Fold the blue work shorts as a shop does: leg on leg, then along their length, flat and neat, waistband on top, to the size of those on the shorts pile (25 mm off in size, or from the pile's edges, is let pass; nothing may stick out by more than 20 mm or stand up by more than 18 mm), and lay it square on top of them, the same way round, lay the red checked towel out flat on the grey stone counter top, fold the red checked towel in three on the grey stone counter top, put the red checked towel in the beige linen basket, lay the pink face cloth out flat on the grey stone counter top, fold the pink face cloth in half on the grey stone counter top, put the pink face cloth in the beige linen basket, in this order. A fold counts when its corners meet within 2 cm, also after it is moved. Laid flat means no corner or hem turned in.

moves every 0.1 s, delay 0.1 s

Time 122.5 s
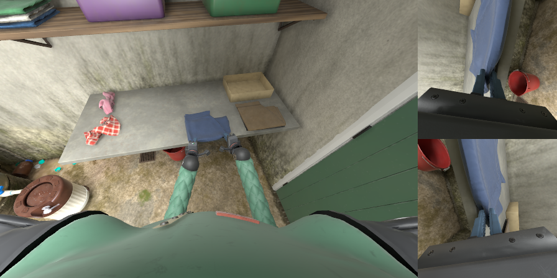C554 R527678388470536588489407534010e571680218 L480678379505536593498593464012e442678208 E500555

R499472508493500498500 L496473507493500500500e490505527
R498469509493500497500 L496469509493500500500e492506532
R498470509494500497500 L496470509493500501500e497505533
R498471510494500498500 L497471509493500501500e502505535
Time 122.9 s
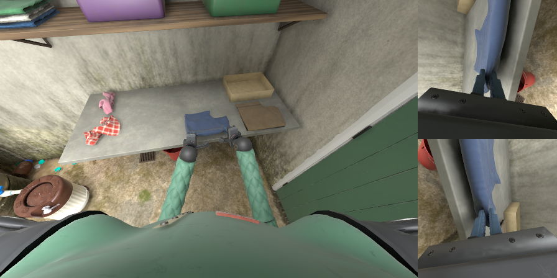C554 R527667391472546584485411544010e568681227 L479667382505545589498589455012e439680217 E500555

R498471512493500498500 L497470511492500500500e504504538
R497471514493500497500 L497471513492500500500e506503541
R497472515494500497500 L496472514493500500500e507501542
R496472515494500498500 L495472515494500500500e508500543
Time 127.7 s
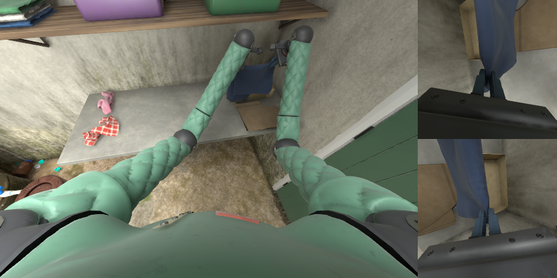C555 R595606459485582555480443580007e589638329 L547606451513582555481557420012e471630338 E500555

R530499512 L530500512500502500500e508474517
R529499512 L528501512e515475513
R523499509 L523500509e511478511
R518498506 L516498506e502478513
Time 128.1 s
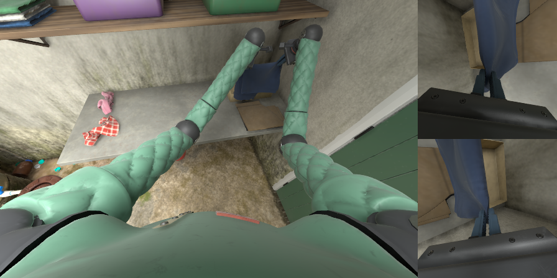C555 R607607464485582555480443580007e595633331 L558607456514582555479557420012e474620343 E500555

R508498502 L506499502e499485510
L500498499
hold
hold
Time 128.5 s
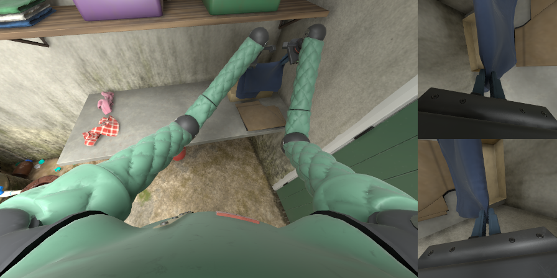C555 R612607466485582555480443580007e597631332 L563607458514582555479557420012e473616346 E500555

hold
R500498499
hold
hold
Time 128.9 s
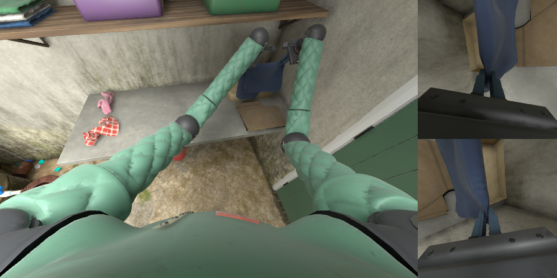C555 R612607466485582555480443580007e597631332 L563607458514582555479557420012e474616347 E500555

hold
hold
hold
hold
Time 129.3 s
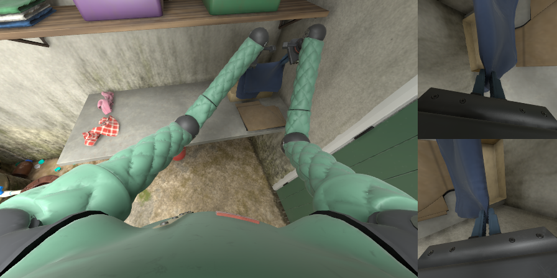C555 R612607466485582555480443580007e597631332 L563607458514582555479557420012e474616346 E500555

hold
hold
hold
hold
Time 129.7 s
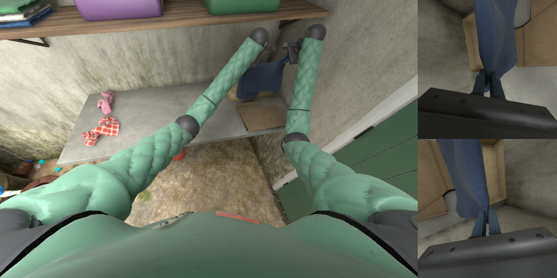C555 R612607466485582555480443580007e597631332 L563607458514582555479557420012e474616346 E500555

hold
hold
hold
hold
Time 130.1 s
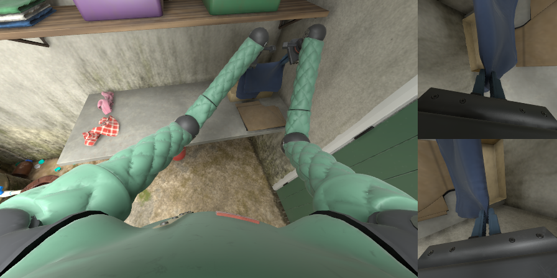C555 R612607466485582555480443580007e597631332 L563607458514582555479557420012e474616346 E500555

hold
hold
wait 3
R500502498502500500500 L499503498502501500500
R500509498503500500500 L499509496503501499500
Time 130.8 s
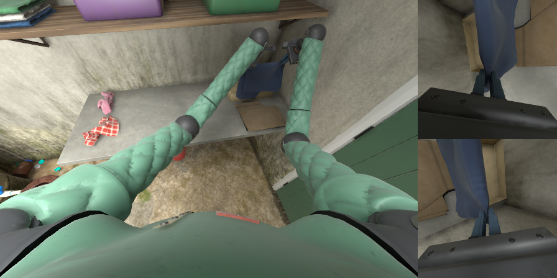C555 R612607466485582555480443580007e597631332 L563607458514582555479557420012e474616346 E500555

R500516496504500500500 L500516493504501499500
R501518494505500500500 L501519491505501499500
R502520490505500500500 L501520488505500499500
R503519487504500501500 L501519485504500499500
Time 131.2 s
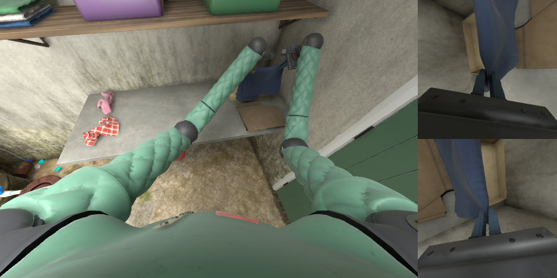C555 R612614465484579560480438576007e596637327 L564614456516579559478561424012e471623343 E500555

R503518484504500501500 L502518483504500499500e496515489
R503517483504500501500 L502517483504500499500e495514489
R503516481504501501500 L502516482504500499500e497515488
R504516480504501501500 L503517480504500499500e498516487
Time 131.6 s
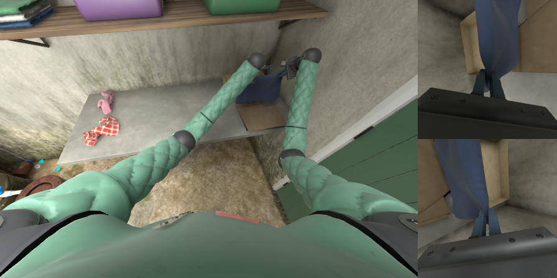C555 R614623459483575564480434572007e596646318 L565623449518575564480566428012e468632337 E500555

R504515480504500500500 L502515479504499499500e498515487
R504513480504500501500 L502513479504499499500e498514487
R504513479503500501500 L503514478503499499500e499514487
R504514479503500501500 L503514479503499499500
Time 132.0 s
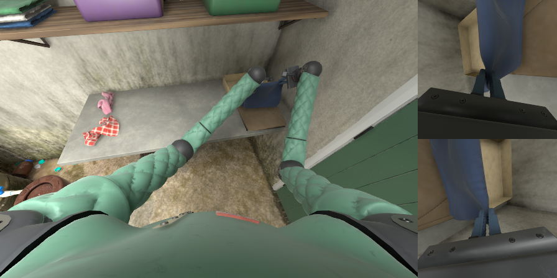C555 R615629452482571568481430569007e595654307 L566630442518571568481570431012e465640330 E500555

R504514479504500501500 L503514479504500499500
R503515479504500501500 L502514478504500499500
R503514480504501501500 L502514479504499499500
R504514480505501501500 L503515480504499499500e497511487
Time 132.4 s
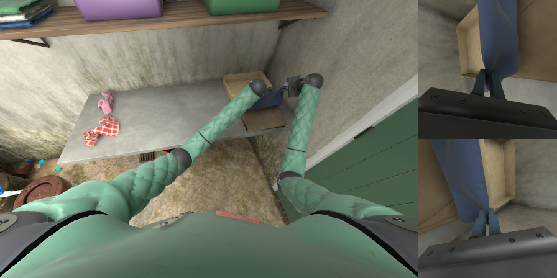C555 R617637442481567572483426565007e594661297 L568637433519567572483575436012e463648323 E500555

R504514481505500501500 L502515481505499499500e495510488
R504515480505500501500 L502515480505499499500e496511486
R503515481505500501500 L503515480505499499500
R504516481505500501500 L502515480505499499500
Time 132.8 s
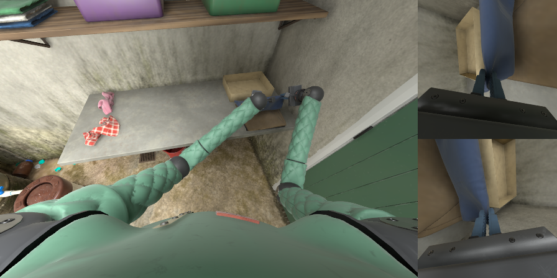C555 R618643435480562576484422560007e591668286 L570644426519562576485579440012e461654316 E500555

R503515481505500501500 L502516480505500499500
R503516481506501501500 L502516481505500499500
R503516482506501501500 L502517482506499499500e496509487
R503517483506500502500 L502517483506498499500e496508487
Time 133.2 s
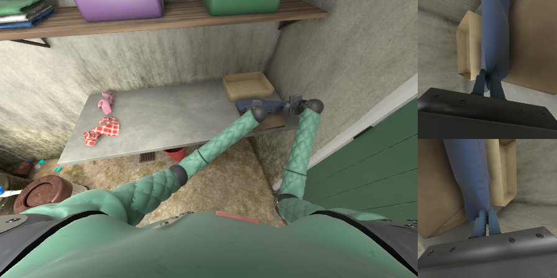C555 R620652426479555581486416553007e588673274 L571652417520555581487583447012e458660308 E500555

R503517484506500502500 L502517483506498499500e498509486
R503518484507500501500 L502517483506498499500
R503517484507500501500 L502518484507499499500
R503518484508501502500 L502518484508499498500
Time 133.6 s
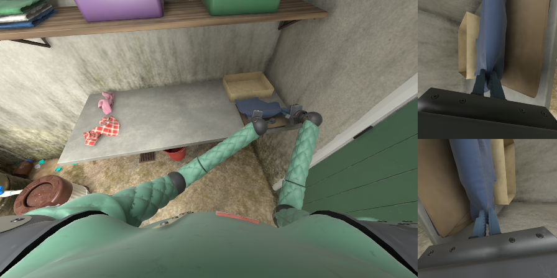C555 R622660419477547585487412545007e585676263 L573660410519547586490588454012e456665301 E500555

R502518486508501503500 L501519485508498498500e499507485
R502519487508500502500 L501519486508497499500e501506487
R502514490507500502500 L500514490508497499500e503504490
R501511493506500502500 L500511493506497499500
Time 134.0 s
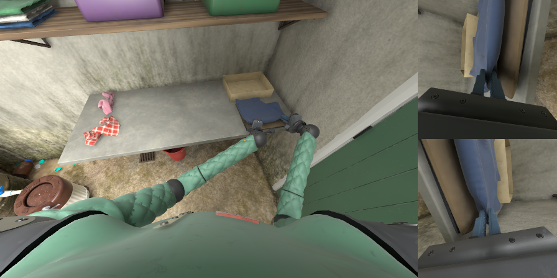C555 R623667414477538590490407536007e581679254 L574668404518538591493593463012e455669294 E500555

R500504497504500501500 L499505496503499499500
hold
hold
hold
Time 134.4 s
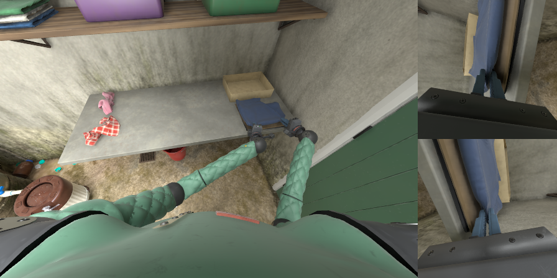C555 R623672412476530592492405529007e579679251 L574672402516531594495595470012e455670291 E500555

R499499498 L498499498501499500500
R499500496501500500500 L499500497502498500500
R499501495502500500500 L499500495502498500500
R499501494503501501500 L499500494502498500500
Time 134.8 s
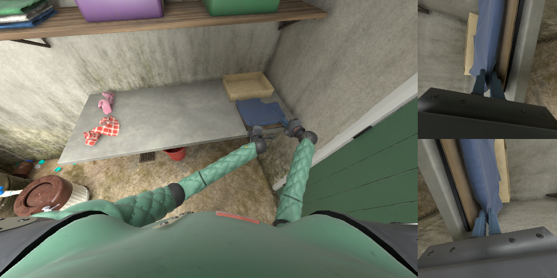C555 R623672411476529592492404528007e579680250 L575672401515529595495596471012e455670290 E500555

R499501493503501501500 L499501493503498500500
R499502493502500501500 L499502493503498499500
R499501494502500501500 L500502493502498499500
R499500495 L500502495501499500500
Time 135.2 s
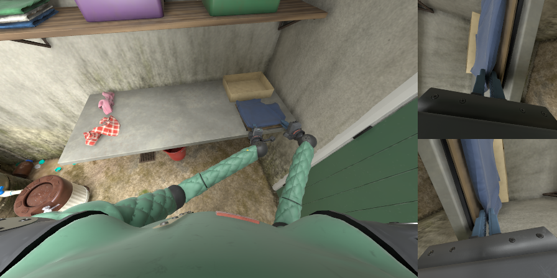C555 R623673409476526593493403525007e577680248 L575673400513525596497597475011e456671288 E500555

R499499497501500500500 L499502497
L499500499500500500500
hold
hold
R500497500500500500513 L499499499499500500512
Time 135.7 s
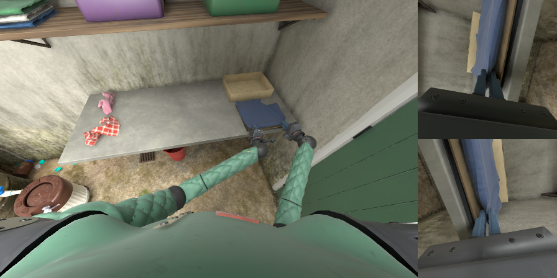C554 R623674408476524594494403524007e576680247 L575674399512523597497597477008e456671288 E500555

R499495500500500500521 L499498499499500500520
R499494500 L499497499
R499495500500500500521 L499501499499500500505
R500498498 L499500497
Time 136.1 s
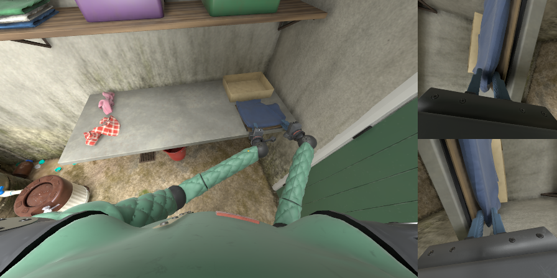C554 R623672408475524594494403523025e577680248 L575672399512523597497597477026e457671288 E500555

R501499496 L499500495
R501499492 L498500492e499500500
R502499489 L497501489e498501499
R504500486 L497501486e498502495
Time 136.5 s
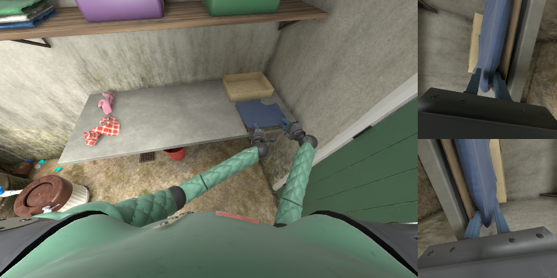C555 R623672407475524594494403523029e577680246 L575671398512523597498597477028e456671287 E500555

R505500484 L496501483e499503492
R505498480 L495499480e498504490
R506497478 L495498477e497505488
R507494475 L496496473e497505487
